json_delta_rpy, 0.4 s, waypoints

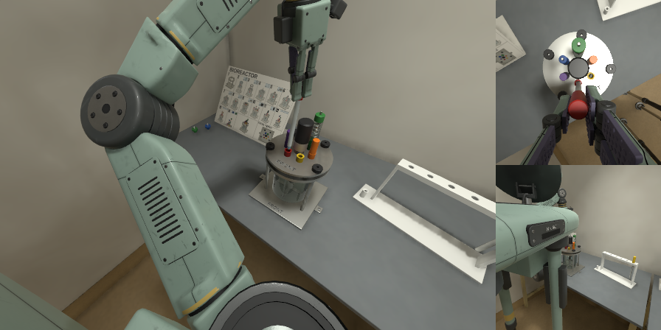R 659 79 1184, 10 -12 -99, -74 -68 1, 17. Base. Head 22 45. Camera 232 30 1351, 66 26 -70, 37 -93 0

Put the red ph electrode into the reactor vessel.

{"arm": {"position": {"x": 0.3, "y": -0.3, "z": -8.6}, "rotation": {"roll": -0.1, "pitch": 0.1, "yaw": 0.0}, "grip": 0.00}, "base": {"forward": 0.0, "left": 0.4, "turn_left": 0.0}}
